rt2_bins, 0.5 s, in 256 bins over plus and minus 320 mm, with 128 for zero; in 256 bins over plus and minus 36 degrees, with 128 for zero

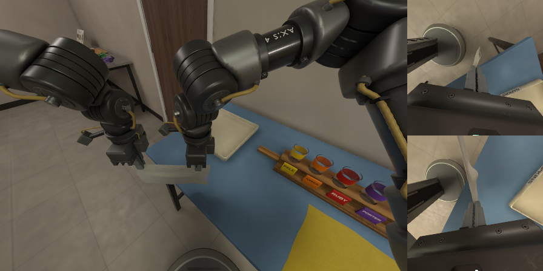R 377 18 989, 1 0 -100, 100 -1 1, 2. L 382 199 989, 0 0 -100, 100 -1 0, 2. Base. Head 0 43. Camera 133 1 1346, 73 0 -68, 0 -100 0

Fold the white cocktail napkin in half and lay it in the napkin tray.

0 128 128 128 128 128 128 255 128 128 128 128 128 128 255 128 128 185 128 128
